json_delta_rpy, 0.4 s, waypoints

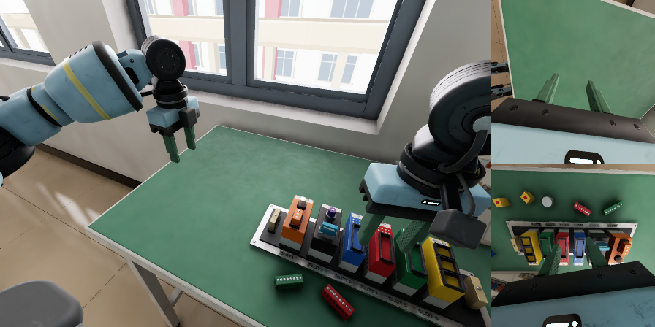R 476 -75 153, 1 1 -100, -24 97 1, 47. L 550 359 147, 1 0 -100, 100 -1 0, 53. Base. Camera 221 36 434, 73 34 -60, 42 -91 0

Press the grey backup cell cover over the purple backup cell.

{"right": {"position": {"x": -63.5, "y": -62.8, "z": -17.1}, "rotation": {"roll": -0.1, "pitch": 0.4, "yaw": 13.7}}, "left": {"position": {"x": -0.2, "y": -0.1, "z": 0.0}}, "base": {"forward": -0.1, "left": 0.1, "turn_left": 0.0}}
